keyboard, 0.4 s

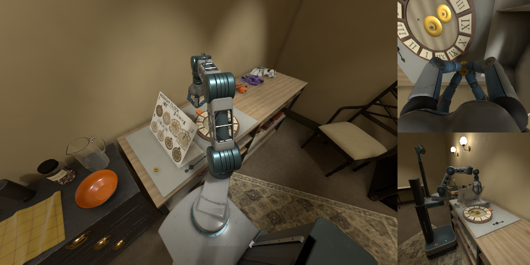R -10 519 718, -4 99 9, -99 -5 13, 19, tips 0 -19 156, 19 0 156, 0 19 157, -19 0 156. Base. Head -41 48. Camera 1566, 0 74 67, 100 0 0

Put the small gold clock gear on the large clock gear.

> d87 f64 w13 k3 x15
